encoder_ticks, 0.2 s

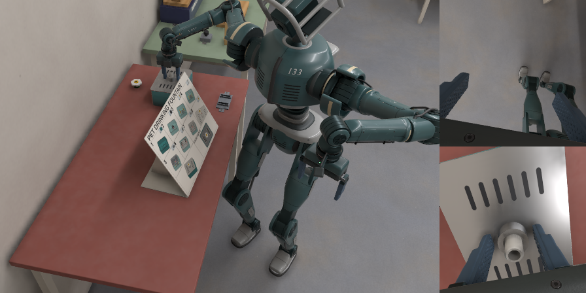R joints 94 140 -109 111 -98 78 -56, 71 -591 109, -2 2 -100, -48 88 3, 51. L joints 136 68 -120 109 -70 98 -142, 393 341 341, 0 0 -100, 0 -100 0, 110. Torso joints 439. Base. Camera 1210 628 1268, -56 -45 -70, -65 76 3
3115,3638,812,3308,932,2931,1409,51,3597,2823,686,3293,1248,3159,437,110,439,0,0,2048

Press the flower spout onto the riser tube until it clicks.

3100,3643,845,3318,949,2950,1409,51,3597,2824,686,3293,1248,3159,437,110,439,0,0,2048
